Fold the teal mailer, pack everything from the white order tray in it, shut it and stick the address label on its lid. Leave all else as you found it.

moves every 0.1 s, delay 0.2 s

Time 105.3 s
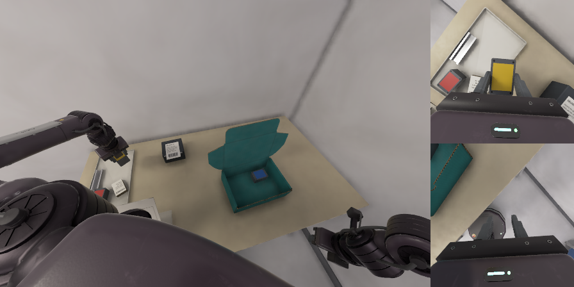C549 R587648264509598518590500456040e627553200 L383648353475594524568500573050e378554273 E526549

L568498488501521499500
L567498486501519499500
L566497483501515500500
L565498480501512501500
L563498476500509500500
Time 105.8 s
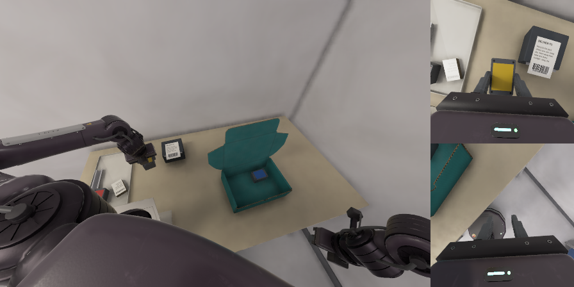C549 R586648264509598518590500456040e627553200 L420647347486594532591500542050e379553278 E526549

L562499473500506500500
L560499470500503500500e536506557
L558499468500502500500
L554498471
L552500471e571498556
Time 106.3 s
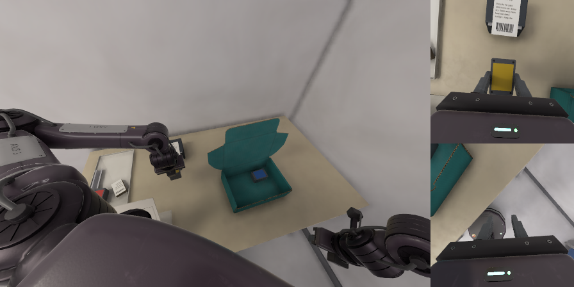C549 R586647264509598518590499456040e627553200 L455647333489593534595500530050e390555301 E526549

L553500476e583486550
L555499483e588481537
L559499489e588480523
L563499499e582474510
L564500509e576468498
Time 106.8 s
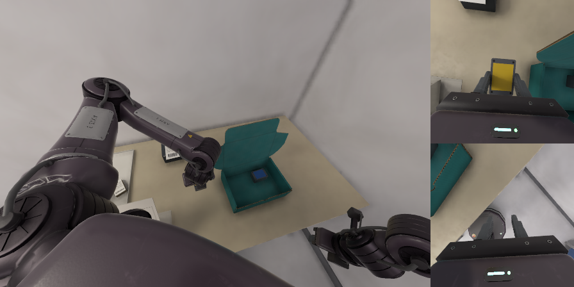C549 R586647263509598518590500456040e626553200 L484646321489593535596500529050e430552328 E526549

L563500517e565470490
L562499522e552487488
L561499524e543503489
L556504522e541511488
L547511519
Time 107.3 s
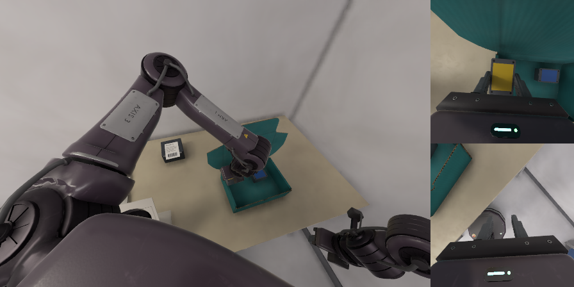C549 R586647263509598518590500456040e625553200 L519647329489593534595501530050e469539327 E526549

L532518513
L514523505e513525496
L501521500
L496511499
hold
